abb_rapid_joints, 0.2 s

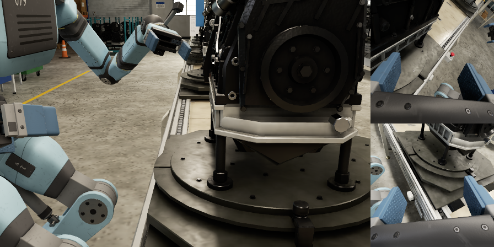R joints -34 25 47 126 116 -81 90, 301 -461 895, 52 82 -23, 82 -41 39, 94. L joints 21 40 -31 133 -113 48 5, 462 113 961, 38 -87 -31, -83 -47 29, 94. Torso joints 215. Camera 538 -936 1045, -3 96 -28, 100 3 -1
T_ROB_R: MoveAbsJ [-34.1,24.9,46.8,126.4,115.5,-81.1,89.5], vmax, fine, tool0;
T_ROB_R: g_MoveTo 94.0;
T_ROB_L: MoveAbsJ [21.0,40.2,-30.5,132.6,-112.9,48.5,5.2], vmax, fine, tool0;
T_ROB_L: g_MoveTo 94.0;
Set_torso [215.2];

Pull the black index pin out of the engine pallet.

! wait
